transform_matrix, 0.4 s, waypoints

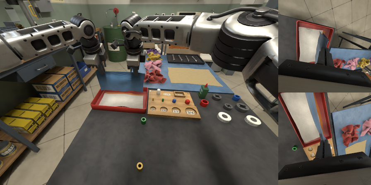R 591 16 188, 30 -3 -95, 95 -10 30, 2. L 607 185 186, 30 -3 -95, 95 -10 30, 2. Base. Head 0 39. Camera 126 0 438, 78 0 -63, 0 -100 0
right matrix: 0.103 0.947 0.303 0.591 0.995 -0.098 -0.032 0.016 0.000 0.304 -0.953 0.188; gripper: 0.002
left matrix: 0.105 0.948 0.300 0.607 0.994 -0.102 -0.028 0.185 0.004 0.301 -0.954 0.186; gripper: 0.002
base: 0.000 0.000 0.000
head: 0.000 0.681

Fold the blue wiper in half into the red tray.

right matrix: 0.103 0.936 0.337 0.625 0.995 -0.097 -0.033 0.012 0.002 0.338 -0.941 0.167; gripper: 0.000
left matrix: 0.105 0.937 0.333 0.641 0.994 -0.099 -0.037 0.182 -0.001 0.335 -0.942 0.165; gripper: 0.000
head: 0.002 0.681
